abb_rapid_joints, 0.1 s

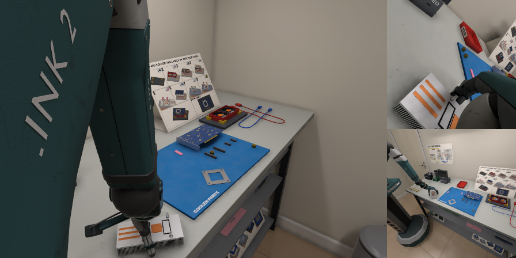R joints -9 44 121 -24 -13, 554 89 21, 5 -13 -99, 94 34 0, 88, tips 15 -5 124, 21 98 125, 4 98 125. Torso joints 714. Base. Camera 147 -55 478, 90 10 -43, 12 -99 2
MoveAbsJ [-9.4,44.5,121.4,-23.7,-13.3], vmax, fine, tool0;
g_MoveTo 88.1;
Set_thumb [15.2,-4.8,124.0];
Set_index [21.3,98.3,125.4];
Set_middle [4.4,98.3,125.1];
Set_torso [714.5];
Set_base [0.0,0.0,0.0];

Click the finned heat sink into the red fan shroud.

g_MoveTo 86.1;
Set_thumb [15.2,-1.4,124.0];
Set_index [21.3,95.7,125.5];
Set_middle [4.4,95.8,125.1];
